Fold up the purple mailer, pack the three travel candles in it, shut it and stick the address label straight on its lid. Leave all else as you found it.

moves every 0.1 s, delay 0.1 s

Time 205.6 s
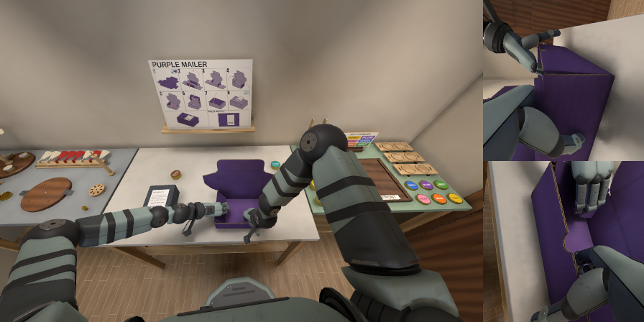C548 R512675314515597483446523581076t513495604i517583606m503583605r489584602e544558315 L475672332514581557401513505027t513482604i518440605m503444604r489444602e395596277

Ri501502499 L498505502505495506500t501489498i500507499m500506499r500503500
L497505502503496505500t501488497i500509498m500507498r500503500e501507498
L496505503501496504500t502487497i500509498m501507498r500504500
L496505503500497503500t502487497i499509498m501507498
Lt503487497i499509498m500508498
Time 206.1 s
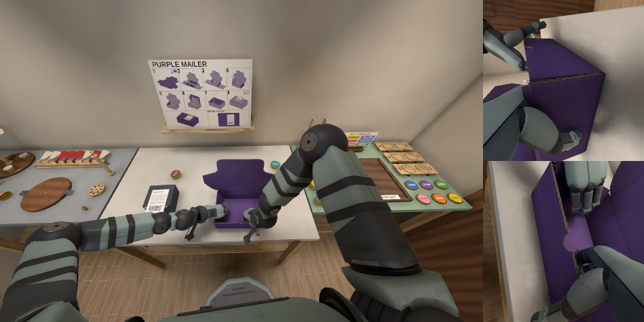C548 R512674314515597483446522581077t513495604i518584605m504584605r489584602e544558315 L474673332500577564400503497018t511476603i518445605m504447604r489449602e395598276

Rm499519498 Lt503486496i499510497m500509497r500504499
L497503503500500500500t504484495i500510497m500509497
Ri499500500 Lt504483495i500511497m501509497r501504498
Ri499499500m499519498 Lt505482494m501510497
Lt505480494i499512497
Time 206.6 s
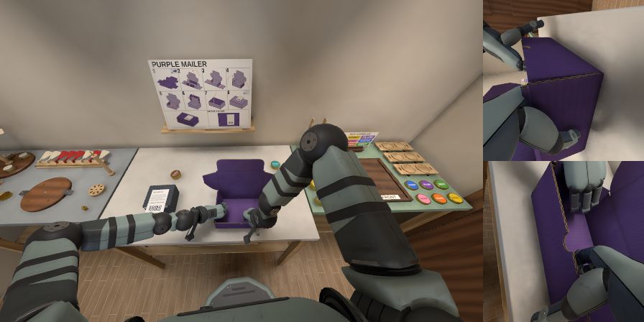C548 R512674314515597483446522581077t513495604i518585605m504584605r489584602e544558315 L474673332500576565400502497015t511475603i518447604m503449605r489450602e395598276

Lt505479493i499512496m500511496r500503499
hold
Lt505484495i499509497m500508497r500502499
Lt505488497i499507498m500507497
L498504503t505493499i500504499m500506498r500501500
L498506503t505496499i500502499m500505498
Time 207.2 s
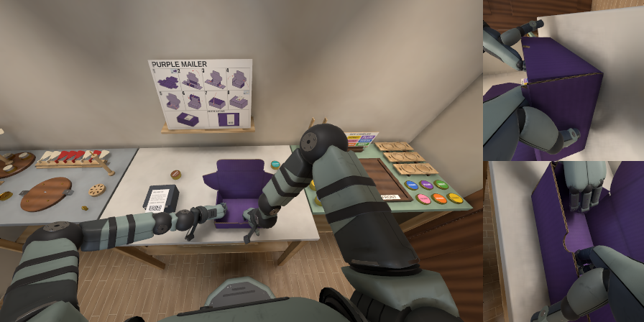C548 R512674314515597483446522581076t513495604i517584605m503583605r489584602e544558315 L474673332499576564400502497013t511475604i518448605m504450605r490451602e395598276

L497509503t504497500i500501500r500501500
L497511503t502498500i499500500m500504499
L497513502t502496499i500501500m500504499
L496515502t502494499
L496515502t500494499i500502500m500503500
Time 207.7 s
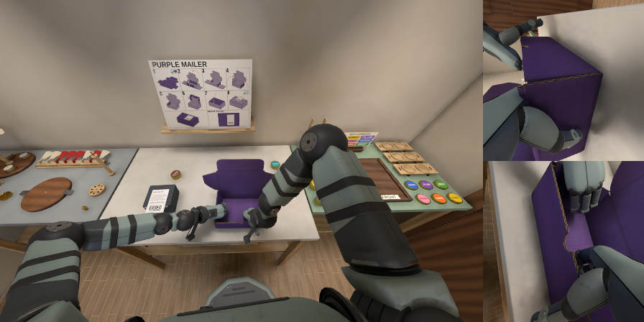C548 R512674314515597483446522581077t513495604i517584605m503584605r489584602e543558316 L474674332500576565400503496015t513478604i518448605m503451605r490451602e396599277

L496516502
hold
L495516502t501496499i500499499m500501499
Lt502497500i500498500
R501509501496500498500m500518497 L495516502t502498500
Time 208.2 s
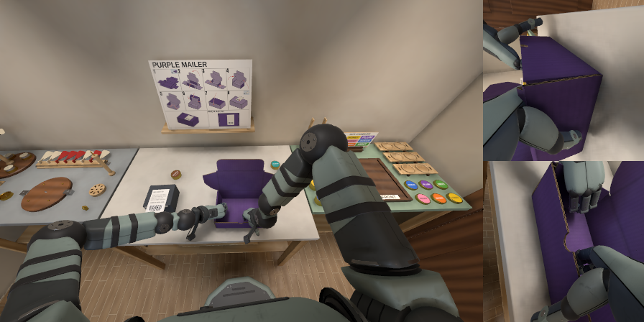C548 R512674314515597483446522581077t513495604i517584605m503584605r489584602e543558316 L474674333499577563400502496014t511478604i517450605m503452605r490452602e396599278

Lt502497499m500501500
Rm500517498 Lt501495499i500501500
Li500501500
hold
Rm500516498
